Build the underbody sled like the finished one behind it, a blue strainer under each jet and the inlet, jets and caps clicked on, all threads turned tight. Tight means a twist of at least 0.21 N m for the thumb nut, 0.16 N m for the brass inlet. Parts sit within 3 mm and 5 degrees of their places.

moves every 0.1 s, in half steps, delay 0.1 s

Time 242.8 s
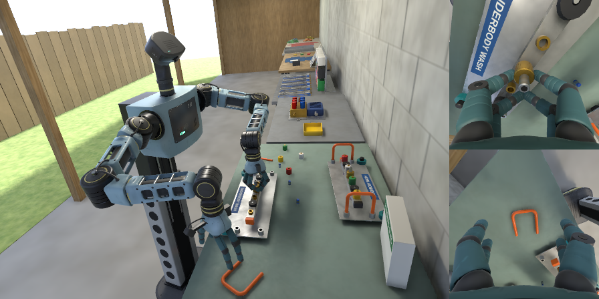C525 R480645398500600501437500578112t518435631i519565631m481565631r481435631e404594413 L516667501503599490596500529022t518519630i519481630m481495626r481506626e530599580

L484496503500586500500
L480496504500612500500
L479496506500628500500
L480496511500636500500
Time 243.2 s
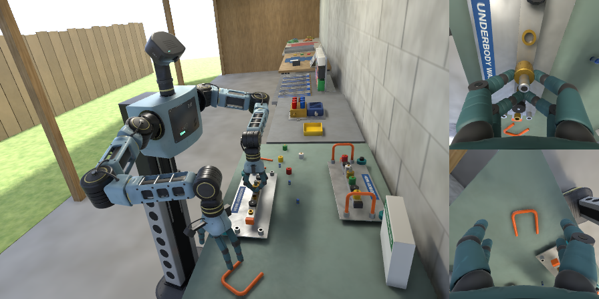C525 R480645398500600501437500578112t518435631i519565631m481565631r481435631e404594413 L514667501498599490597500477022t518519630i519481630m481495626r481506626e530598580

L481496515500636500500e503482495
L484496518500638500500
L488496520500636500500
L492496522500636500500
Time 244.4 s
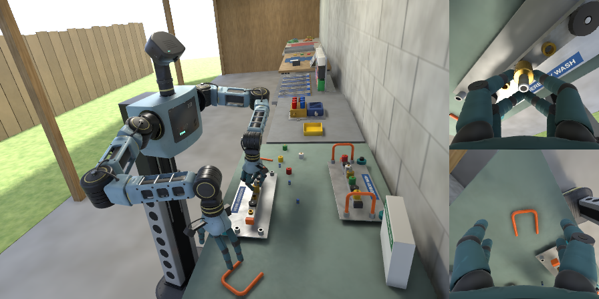C525 R480645398500600500437500578112t518435631i519565631m481565631r481435631e404594413 L513667509495599509411500455022t518518630i519480631m481495626r481506626e531592577

L518496503500636500500e502476493
L518496500499636498500
L517496496497638500500
L516496492498638501500t500481492i500530485
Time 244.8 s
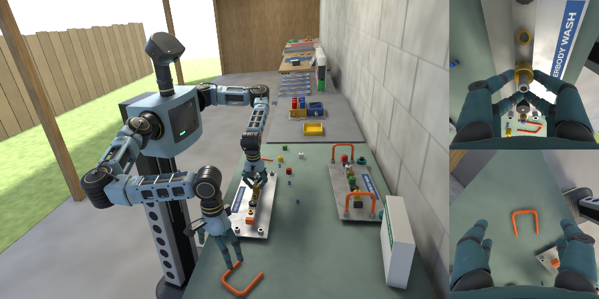C525 R480645398500600501437500578112t518435631i519565631m481565631r481435631e404594413 L516667509504599510406500534022t518518630i519480631m481495626r481506626e531589575

L513496487500638500500
L510496487500632500500
L506496488499616498500
L501496489498592501500t500485495i500524490m500510495r500490495
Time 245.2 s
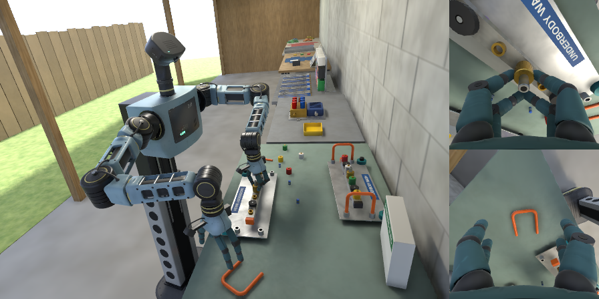C525 R480645398500600500437500577112t518435631i519565631m481565631r481435631e404594413 L519667507510599504460500592022t518518630i519480630m481495626r481506626e531587575

L499496493498556501500t500495498i500508497m500503498r500497498
L499496498500526500500t500501500i500499500m500499500r500501500
L498496501500508500500t500503500i500497500m500497500r500503500
L497496503500498500500t500504500i500495500m500495500r500505500
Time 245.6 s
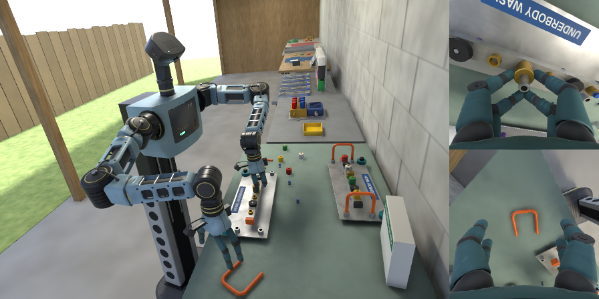C525 R480645398500600500437500578112t518435631i519565631m481565631r481435631e404594413 L519667505510599501492500600026t518521631i519478631m481493626r481507626e531586575

L498496507500476500500t500508500i500492500m500486503r500514503
L499498511500448500500t500507500i500495500m500484504r500515504
L495498517500412500500t500503500i500498500m500486504r500514504
L491500518500386500500m500491502
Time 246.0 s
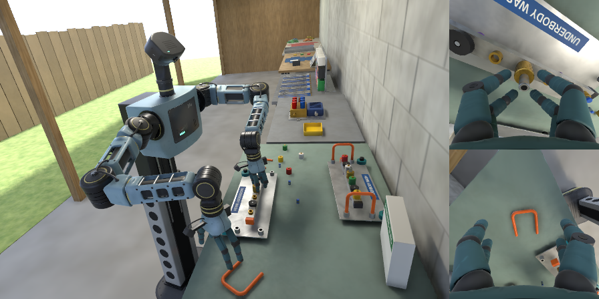C525 R480645398500600501437500578112t518435631i519565631m481565631r481435631e404594413 L519666506510599503474500597040t518529631i519472631m481480629r481520629e531586575

L485500517500370500500t500499500m500495501r500505501
L484500515500366500500
L483498514500364500500r500502500e499508498
L482498510500364500500
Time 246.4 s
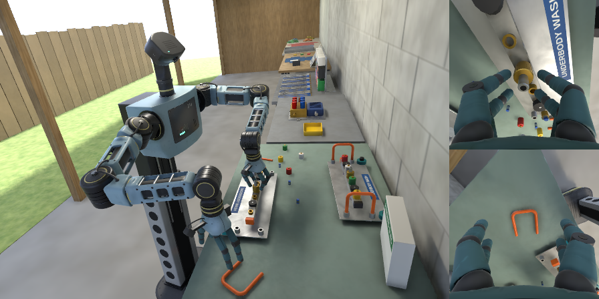C525 R480645398500600501437500578112t518435631i519565631m481565631r481435631e404594413 L517666509505599509415500552039t518528631i519472631m481473631r481526631e531588575

L479498506500364500500
L478500502500364500500
L480500498500364500500
L482500494500364500500
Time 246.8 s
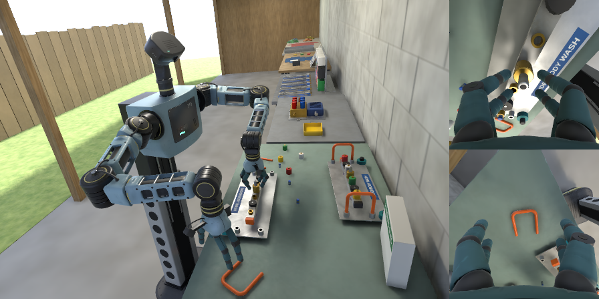C525 R480645398500600501437500578112t518435631i519565631m481565631r481435631e404594413 L513666509497599510403500474039t518528631i519472631m481473631r481527631e531590576

L484498490500364500500
L486498489500364500500
L489500486500364500500
L492500484500364500500
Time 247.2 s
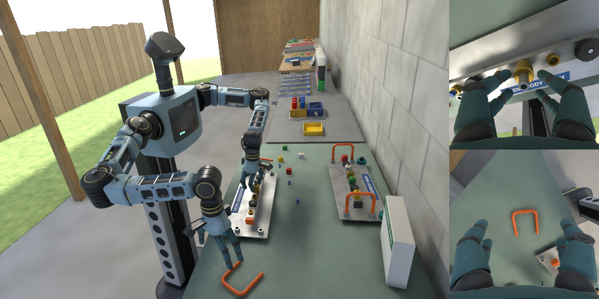C525 R480645398500600501437500578112t518435631i519565631m481565631r481435631e404594413 L511666507491599505453500412039t518528631i519472631m481473631r481527631e531593577

L496500483500364500500
L502498483500362500500e499506506
L506498485500362500500
L510500487500364500500
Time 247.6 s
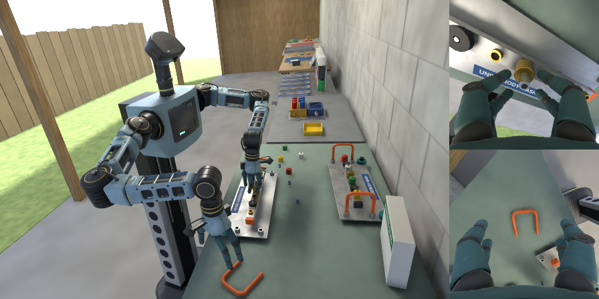C525 R480645398500600501437500578112t518435631i519565631m481565631r481435631e404594413 L510666503490599497532500405039t518528631i519472631m481473631r481527631e531595579

L513500487500364500500
L515500490500364500500
L516498495498364501500
L517498499498368501500
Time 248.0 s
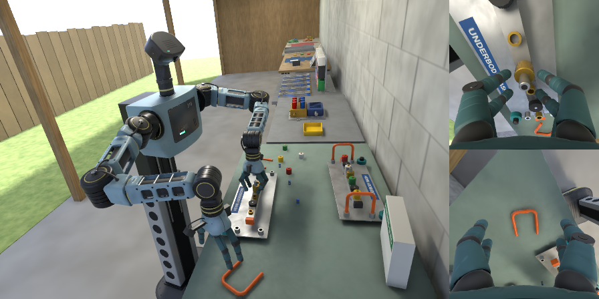C525 R480645398500600501437500578112t518435631i519565631m481565631r481435631e404594413 L513666501496599491591500459039t518528631i519472631m481473631r481527631e531597580

L514498501500384500500
L513500503500406500500t500494500i500505500m500505500r500495500
L507500502500442500500t500488500i500512500m500511500r500489500
L503500503500472500500t500488500m500511500r500489500
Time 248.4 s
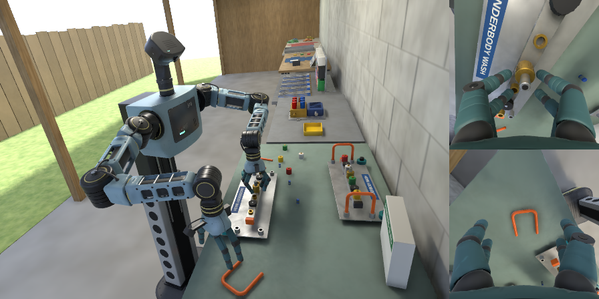C525 R480645398500600501437500578112t518435631i519565631m481565631r481435631e404594413 L516666501502599490597500523033t518524631i519475631m481476631r481525631e530599580

L500498503t500500499i500501500m500501500r500499500
Lt500493496i500510495m500508496r500492496
Lt500485493i500522490m500518491r500482491
Lt500481492i500527487m500524488r500476488
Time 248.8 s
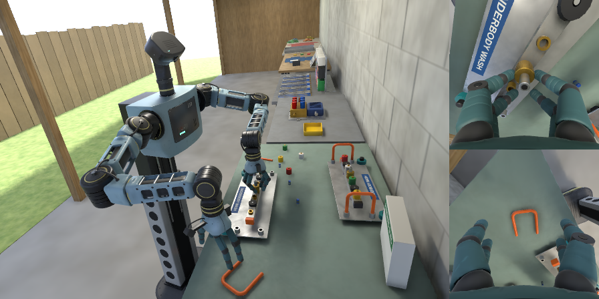C525 R480645398500600501437500578112t518435631i519565631m481565631r481435631e404594413 L516666501503599490595500530025t518521630i519480630m481485629r481515629e530600580

Lt500482493m500516492r500484492
L497498503500504500500t500479492i500528487m500513494r500487494
L494498502499524498500e503488497
L488498502499552498500
